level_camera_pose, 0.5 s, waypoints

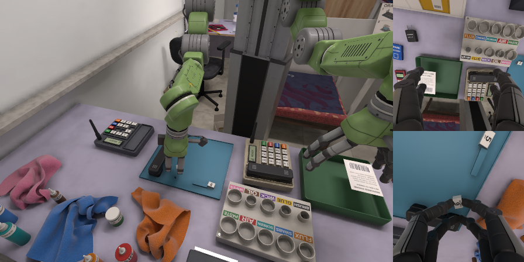R -88 517 395, -15 99 -1, 5 0 -100, 12, tips 18 -14 146, 18 13 146, -18 5 146, -18 -6 146. L 325 362 270, 0 100 0, -98 0 22, 126, tips 18 74 147, 18 -74 147, -18 -74 147, -18 74 147. Base. Camera 579, -2 68 74, 100 3 0
R478629349485599499505500400012t500500500i500500500m500500500r500500500 L581591317500600500402500522126t500500500i500500500m500500500r500500500 B500500500

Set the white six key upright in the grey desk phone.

R454625365491599488581500442000t500508497i500487495m500487494r500511494 L581591318500600500403500522126
